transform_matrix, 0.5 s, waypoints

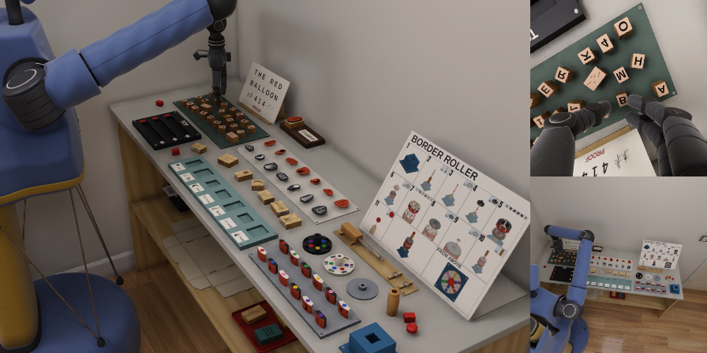R 696 268 57, 0 -1 -100, 34 94 -1, 24, tips 0 -24 177, 15 23 178, -15 23 178. Base. Camera 148 -1937 1065, 27 81 -52, 95 -31 0
matrix: -0.939 0.344 -0.001 0.696 0.344 0.939 -0.006 0.268 -0.001 -0.006 -1.000 0.057; gripper: 0.024; thumb: 0.000 -0.024 0.177; index: 0.015 0.023 0.178; middle: -0.015 0.023 0.178
base: 0.000 0.000 0.000

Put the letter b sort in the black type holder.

matrix: -0.917 0.399 0.005 0.697 0.399 0.917 -0.003 0.273 -0.006 -0.001 -1.000 0.052; gripper: 0.025; thumb: 0.000 -0.025 0.176; index: 0.015 0.024 0.178; middle: -0.015 0.024 0.178
base: 0.000 0.000 0.001
